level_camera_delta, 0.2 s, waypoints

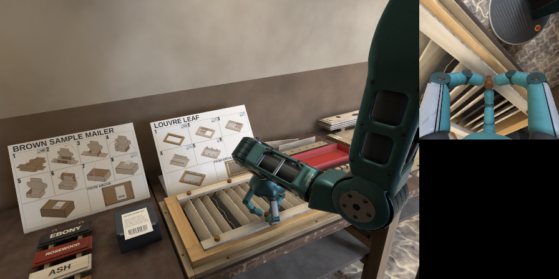R 129 505 598, 0 100 0, -79 0 -62, 23, tips 0 -20 136, 17 10 136, -17 10 136. Base. Camera 1369, -3 38 92, 100 8 0

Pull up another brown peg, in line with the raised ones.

R500494500500500500501t500500501i500500500m500500500
